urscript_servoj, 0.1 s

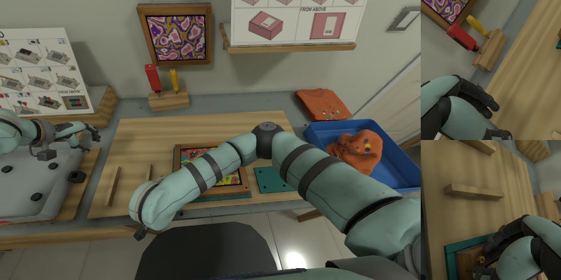R joints 76 5 -84 113 87 -134 131, 282 92 74, -1 -32 -95, 86 49 -17, 22, tips 13 23 104, 17 58 105, 3 57 105. L joints 58 104 -67 127 83 -39 42, 425 340 167, 0 0 -100, -94 35 0, 28, tips 13 -19 105, 18 -60 106, 3 -59 105. Torso joints 257. Base. Camera 127 -4 573, 57 -6 -82, -8 -100 1
servoj([1.3182, 0.0882, -1.4622, 1.9659, 1.5199, -2.3419, 2.2796]) # right
rq_move(185) # right
set_thumb([0.013, 0.023, 0.104]) # right
set_index([0.017, 0.058, 0.105]) # right
set_middle([0.003, 0.057, 0.105]) # right
servoj([1.0162, 1.8207, -1.1741, 2.2193, 1.4483, -0.6836, 0.7268]) # left
rq_move(166) # left
set_thumb([0.013, -0.019, 0.105]) # left
set_index([0.018, -0.060, 0.106]) # left
set_middle([0.003, -0.059, 0.105]) # left
set_torso([0.257])
set_base([0.000, 0.000, 0.0000])

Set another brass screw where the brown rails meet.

servoj([1.3310, 0.0850, -1.4532, 1.9631, 1.5362, -2.3463, 2.2829]) # right
rq_move(186) # right
set_thumb([0.013, 0.022, 0.104]) # right
set_index([0.018, 0.057, 0.105]) # right
set_middle([0.003, 0.057, 0.106]) # right
set_middle([0.003, -0.060, 0.105]) # left
set_base([0.000, 0.000, 0.0002])
